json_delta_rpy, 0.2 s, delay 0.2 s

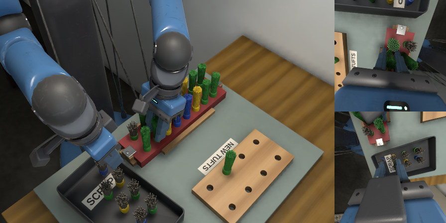R 372 -198 955, -1 24 -97, 100 3 0, 33. L 354 -59 887, 1 -24 -97, -100 -4 0, 23. Base. Camera 717 -353 1549, -46 42 -78, 68 74 0

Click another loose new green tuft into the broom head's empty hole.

{"left": {"position": {"x": -0.4, "y": 0.3, "z": -8.4}, "grip": 0.00}}
